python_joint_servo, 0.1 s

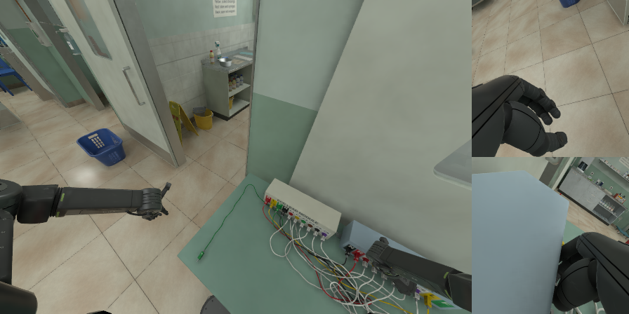R joints 17 63 -74 65 -141 68 -15, 225 -617 43, 3 -23 -97, -65 -75 16, 8, tips 10 30 104, 21 50 105, 3 50 106, -8 36 47, -19 35 42. L joints 82 57 -128 109 -135 64 -26, 431 311 172, 9 -29 -95, -25 -93 26, 17, tips 13 -24 105, 20 -54 105, 5 -54 105, -8 -33 56, -18 -33 50. Torso joints 920. Base. Camera 131 1 813, 70 0 -71, 1 -100 0
right.servo_j([0.296, 1.108, -1.295, 1.141, -2.460, 1.183, -0.260])
right.gripper.move(0.008)
right.move_thumb(0.010, 0.030, 0.104)
right.move_index(0.021, 0.050, 0.105)
right.move_middle(0.003, 0.050, 0.106)
right.move_ring(-0.008, 0.036, 0.047)
right.move_little(-0.019, 0.035, 0.042)
left.servo_j([1.434, 0.989, -2.228, 1.903, -2.363, 1.121, -0.461])
left.gripper.move(0.017)
left.move_thumb(0.013, -0.024, 0.105)
left.move_index(0.020, -0.054, 0.105)
left.move_middle(0.005, -0.054, 0.105)
left.move_ring(-0.008, -0.033, 0.056)
left.move_little(-0.018, -0.033, 0.050)
torso.move(0.920)
base.move(0.000, 0.000, 0.000)

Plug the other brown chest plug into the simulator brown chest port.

right.servo_j([0.284, 1.120, -1.306, 1.176, -2.490, 1.175, -0.242])
right.gripper.move(0.009)
right.move_thumb(0.010, 0.029, 0.103)
right.move_index(0.020, 0.050, 0.105)
right.move_middle(0.004, 0.051, 0.105)
right.move_ring(-0.009, 0.037, 0.047)
right.move_little(-0.018, 0.035, 0.043)
left.move_ring(-0.009, -0.033, 0.056)
